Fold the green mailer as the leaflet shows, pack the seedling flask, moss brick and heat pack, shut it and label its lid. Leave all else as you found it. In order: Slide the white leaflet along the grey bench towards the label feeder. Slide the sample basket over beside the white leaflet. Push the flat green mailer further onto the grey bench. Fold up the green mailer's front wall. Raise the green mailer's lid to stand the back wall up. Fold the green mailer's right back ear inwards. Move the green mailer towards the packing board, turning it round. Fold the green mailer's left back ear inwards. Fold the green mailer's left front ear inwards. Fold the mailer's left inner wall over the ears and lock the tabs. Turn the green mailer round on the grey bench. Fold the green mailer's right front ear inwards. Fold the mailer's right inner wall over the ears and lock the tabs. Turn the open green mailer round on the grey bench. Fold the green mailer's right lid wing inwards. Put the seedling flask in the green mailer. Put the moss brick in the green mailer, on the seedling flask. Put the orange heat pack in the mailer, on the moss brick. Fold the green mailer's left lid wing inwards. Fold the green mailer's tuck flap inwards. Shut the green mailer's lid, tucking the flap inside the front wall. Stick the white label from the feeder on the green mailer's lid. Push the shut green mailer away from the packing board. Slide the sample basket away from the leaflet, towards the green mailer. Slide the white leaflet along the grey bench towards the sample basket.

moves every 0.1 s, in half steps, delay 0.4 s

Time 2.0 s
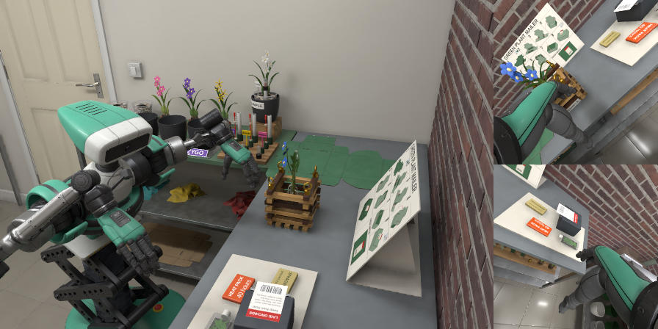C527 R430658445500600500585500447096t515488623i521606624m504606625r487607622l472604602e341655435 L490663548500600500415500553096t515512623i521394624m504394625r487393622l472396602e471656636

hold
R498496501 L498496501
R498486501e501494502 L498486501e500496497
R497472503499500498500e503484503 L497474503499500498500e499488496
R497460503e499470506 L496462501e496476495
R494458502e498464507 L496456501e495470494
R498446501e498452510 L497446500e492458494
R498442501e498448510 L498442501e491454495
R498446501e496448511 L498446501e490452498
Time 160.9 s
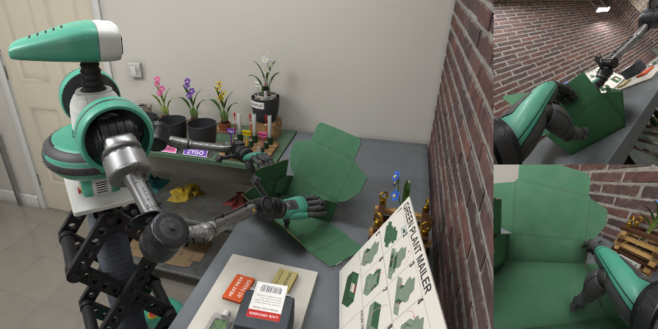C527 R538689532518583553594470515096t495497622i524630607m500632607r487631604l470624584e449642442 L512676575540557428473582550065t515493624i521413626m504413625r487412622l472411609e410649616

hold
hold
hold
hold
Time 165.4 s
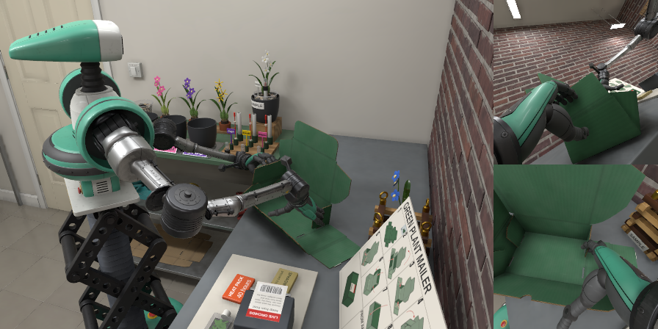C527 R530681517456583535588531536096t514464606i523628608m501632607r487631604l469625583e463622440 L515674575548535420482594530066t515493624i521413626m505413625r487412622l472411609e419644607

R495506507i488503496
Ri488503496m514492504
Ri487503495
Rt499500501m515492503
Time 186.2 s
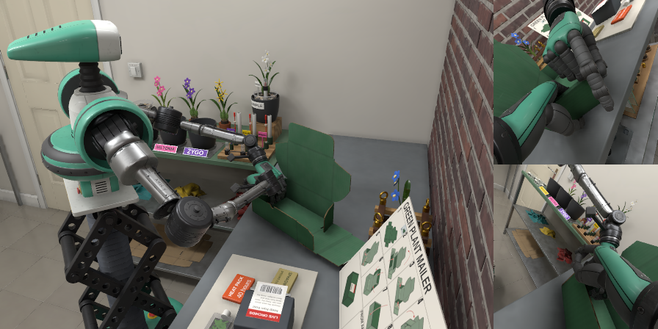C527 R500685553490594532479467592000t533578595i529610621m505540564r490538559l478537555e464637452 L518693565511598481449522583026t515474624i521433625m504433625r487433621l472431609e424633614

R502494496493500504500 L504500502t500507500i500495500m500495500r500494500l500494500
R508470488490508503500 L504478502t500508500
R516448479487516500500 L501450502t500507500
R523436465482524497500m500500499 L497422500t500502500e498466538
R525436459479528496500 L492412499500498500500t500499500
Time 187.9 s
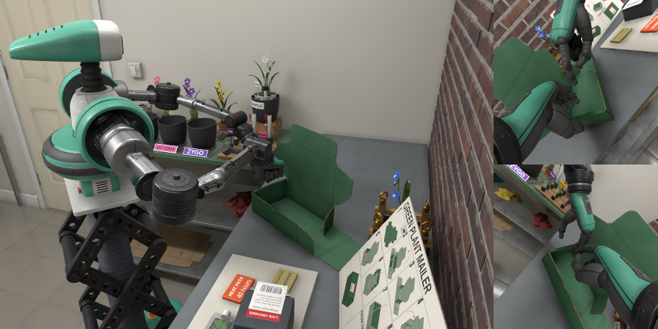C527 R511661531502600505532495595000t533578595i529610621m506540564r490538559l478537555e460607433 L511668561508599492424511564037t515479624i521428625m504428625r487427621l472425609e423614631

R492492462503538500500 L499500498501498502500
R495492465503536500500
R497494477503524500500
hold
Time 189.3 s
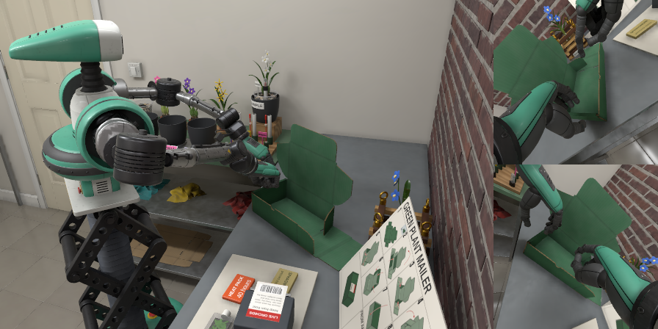C527 R510658515508600506576490564000t533578595i529610621m506540564r490538559l478537555e448583427 L507665558503600499410503543037t515479624i521428625m504428625r487427621l472425609e424610630

hold
hold
hold
L501500502 B500501498
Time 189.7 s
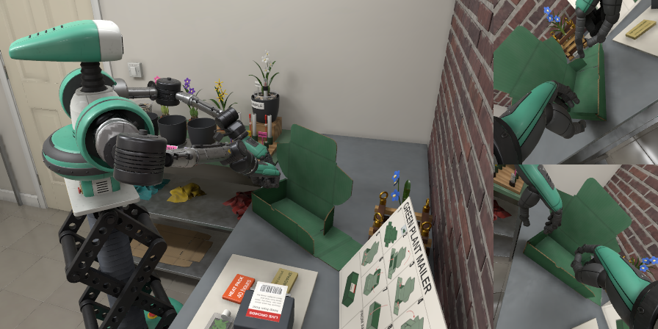C527 R510658515507600506576490564000t533578595i529610621m506540564r490538559l478537555e448583427 L506664558503600499410503543037t515479624i521428625m504428625r487427621l472425609e424610631

B500501497
L500500503500498500500 B500502496
L499500506e500492503 B499502496
L501500507500498500500 B499503494
L501498507500498500500 B499503493
L501498507500496500500 B500503492
L502500509500496500500 B500504492
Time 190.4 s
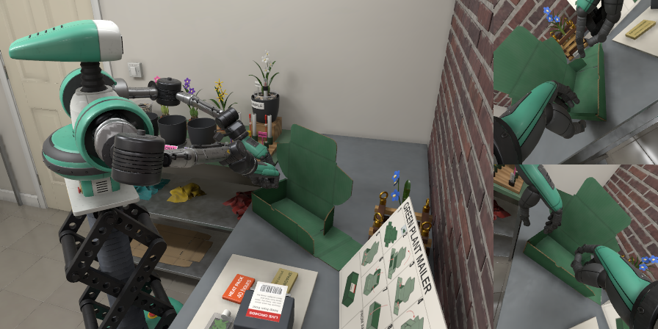C527 R509658514508600506577490563000t533578595i529610621m506540564r490538559l478537555e447583427 L506665558503600499410503543037t515479624i521428625m504428625r487427621l472425609e424610631

L503500510500496500500 B500504491
L503500510500496500500 B499505490
L502498512500496500500 B499505489
L502498512500496500500 B499506488
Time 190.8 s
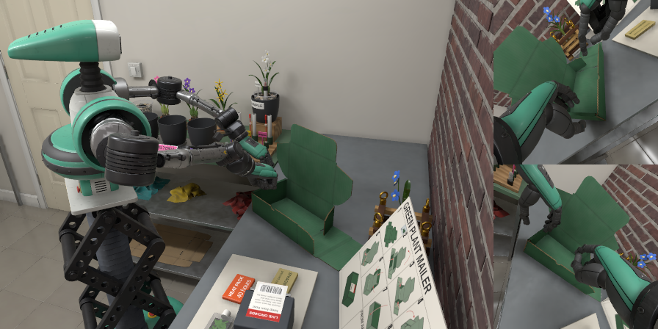C527 R508658513508600506578490562000t533578595i529610621m506540564r490538559l478537555e444583427 L506664558503600499410503543037t515479624i521428625m504428625r487427621l472425609e425609631

L503500513500494500500 B499505487
L503500513500494500500 B499506486
L503500513500494500500 B499506485
L504498515500494500500 B499507484
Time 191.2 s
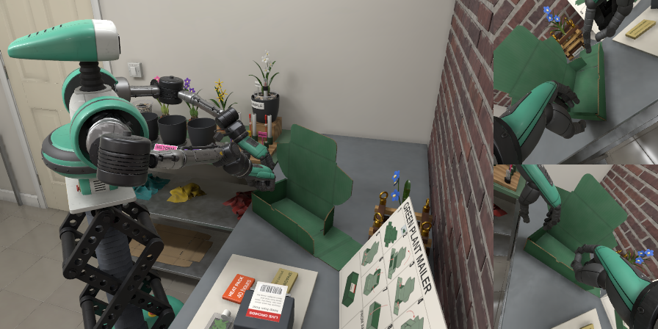C527 R506658511508600506580490559000t533578595i529610621m506540564r490538559l478537555e440583427 L506664558503600499410503543037t515479624i521428625m504428625r487427621l472425609e426609633

L504500517500494500500 B499507484
L504500517500494500500 B499508483
L504500517500492500500 B499508482
L504498517500492500500 B499508481
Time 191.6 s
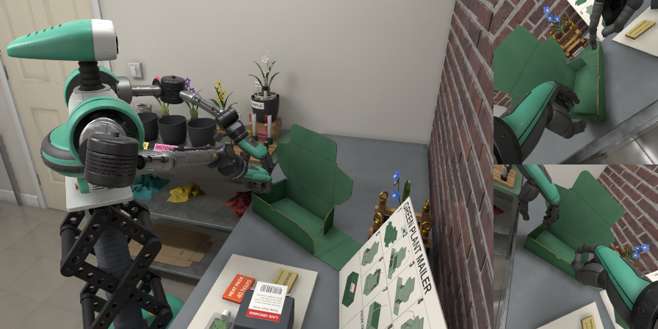C527 R503658508508600506582490556000t533578595i529610621m506540564r490538559l478537555e434583426 L506665558503600498410503543037t515479624i521428625m504428625r487427621l472425609e428609634

L504500517500492500500 B499509481
L505500519500492500500 B498509480
L505500522500492500500 B498509479
L505498522500492500500 B499509479
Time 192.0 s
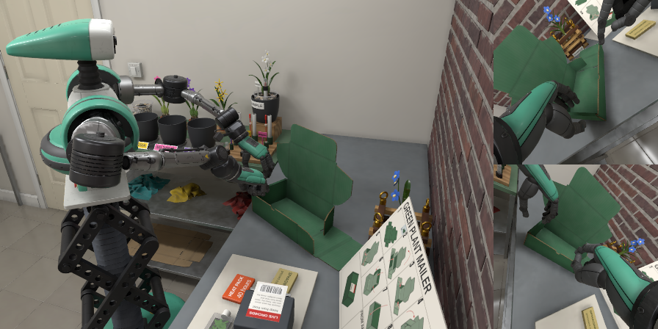C527 R500658505508600505585490552000t533578595i529610621m506540564r490538559l478537555e427583427 L506665558503600498410503542037t515479624i521428625m504428625r487427621l472425609e430609636

L504498520500492500500 B499510478
L506500521500492500500 B499510477
L506500523500490500500 B498510477
L505500522500490500500 B498511477
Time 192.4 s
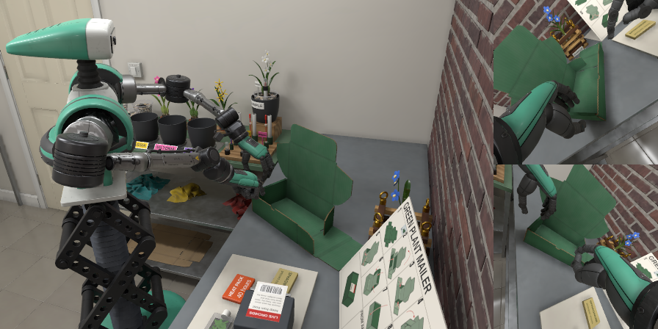C527 R496658501509600505588490547000t533578595i529610621m506540564r490538559l478537555e418583427 L506665558503600498410503543037t515479624i521428625m504428625r487427621l472425609e432609638

L505500522500490500500 B498511476
L503500523500490500500 B499511475
L506500526502490499500e496492511 B499511475
L507500525500490500500 B498511475
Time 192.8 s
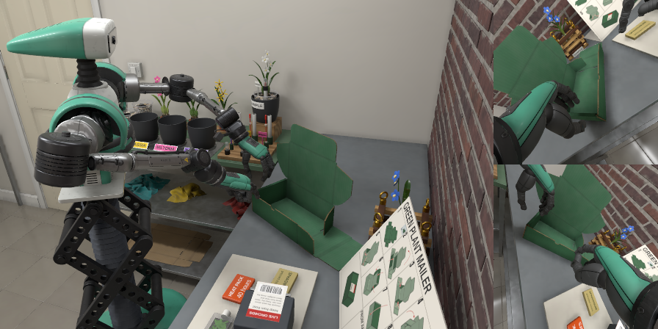C527 R491658498509600504590490541000t533578595i529610621m506540564r490538559l478537555e409583429 L506665558503600498410503542037t515479624i521428625m504428625r487427621l472425609e435609640

L507498525500490500500 B498511475
L505498525500490500500 B498512474
L505500525500490500500 B499512473
L506500526500490500500 B499512473
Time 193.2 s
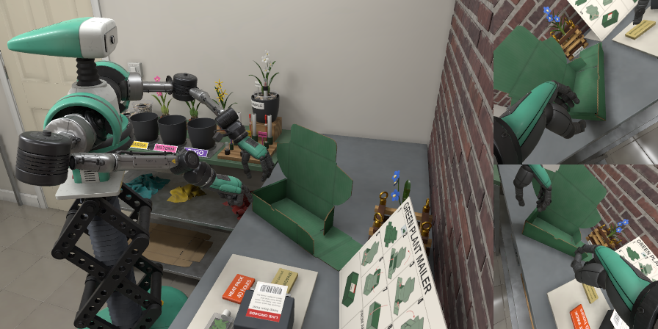C527 R485658494509600504593490535000t533578595i529610621m506540564r490538559l478537555e399583431 L506665558503600499410504543037t515479624i521428625m504428625r487427621l472425609e439609642

L507500525500490500500 B499512474
L507500525500490500500 B498512474
L506500526500490500500 B498512473
L506498526500490500500 B498512472
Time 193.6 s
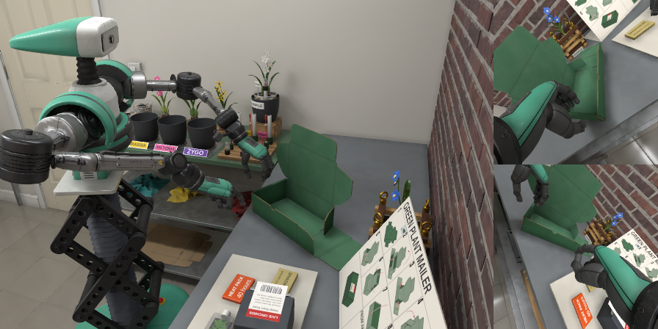C527 R479658491510599503595490528000t533578595i529610621m506540564r490538559l478537555e388583434 L506665558503600498410504543037t515479624i521428625m504428625r487427621l472425609e442609644

L506498526501488502500 B498512472
L507500528501488502500 B498512473
L506500526500490500500 B498512473
L507500525500490500500e496494514 B499512473
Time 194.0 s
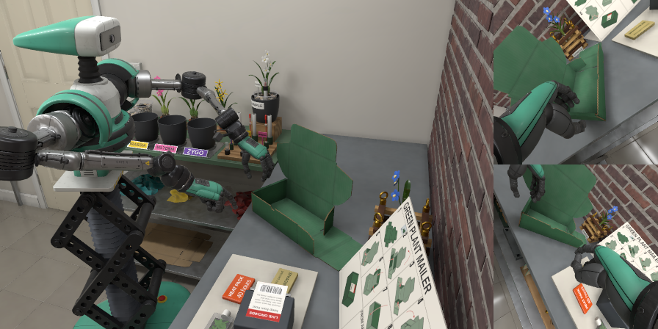C527 R472658488510600502597490521000t533578595i529610621m506540564r490538559l478537555e378583438 L506665558503600498410504543037t515479624i521428625m504428625r487427621l472425609e446609647

L506500526502490499500e497492513 B499512473
L507500525502490499500 B498512473
L507500525500490500500 B498512473
L506498526500488500500 B498512473
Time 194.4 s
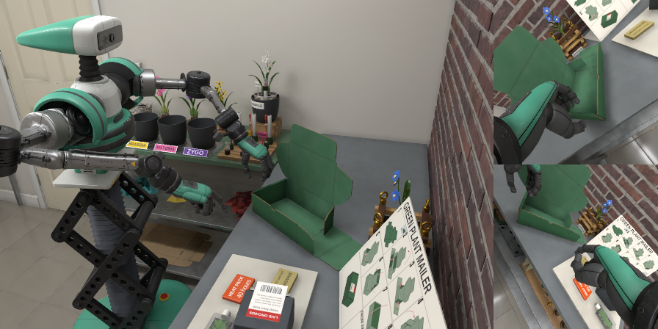C527 R466658486510600502599490514000t533578595i529610621m506540564r490538559l478537555e367583443 L506664558503600498410503543037t515479624i521428625m504428625r487427621l472425609e451609648

L505498525500488500500 B499512474
L506500526500490500500 B498512474
L507500525500490500500 B498512474
L506500523500490500500 B498511474
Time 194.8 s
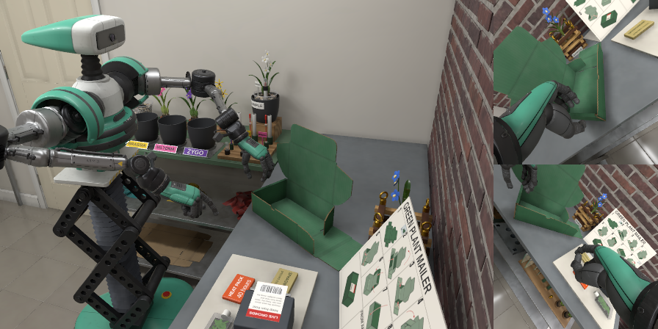C527 R458658483510600501599490506000t533578595i529610621m506540564r490538559l478537555e357583449 L506664557503600498410504544037t515479624i521428625m504428625r487427621l472425609e456608650

L505500525500490500500 B499511475
L506500523500490500500 B499511475
L508500522501490502500 B499511475
L506500523501490502500 B498511476
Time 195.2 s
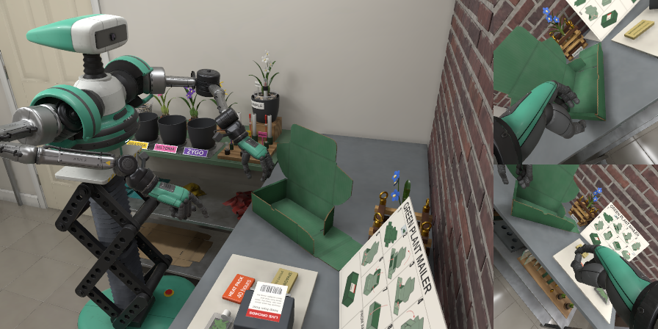C527 R452658482510600500599490498000t533578595i529610621m506540564r490538559l478537555e348583455 L506665557503600498410504543037t515479624i521428625m504428625r487427621l472425609e460608652

L506500523500492500500 B498511477
L505500522500492500500 B498510477
L505498522500492500500e497492513 B499510477
L505500522500490500500 B499510478
